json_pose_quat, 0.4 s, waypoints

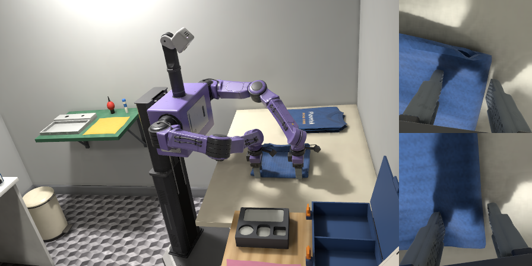R 388 37 26, -2 12 -99, 15 -98 -12, 54. L 581 65 25, -2 13 -99, 15 -98 -13, 54. Base. Camera 904 -1408 1068, -43 78 -45, 90 40 -17
{"right": {"position": [0.388, 0.037, 0.026], "rotation": [0.059, -0.995, -0.076, 0.004], "gripper": 0.054}, "left": {"position": [0.581, 0.065, 0.025], "rotation": [0.064, -0.995, -0.076, 0.004], "gripper": 0.054}, "base": [0.000, 0.000, 0.000]}

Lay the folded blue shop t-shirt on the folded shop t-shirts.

{"right": {"position": [0.388, 0.037, 0.022]}, "left": {"position": [0.581, 0.065, 0.023]}}
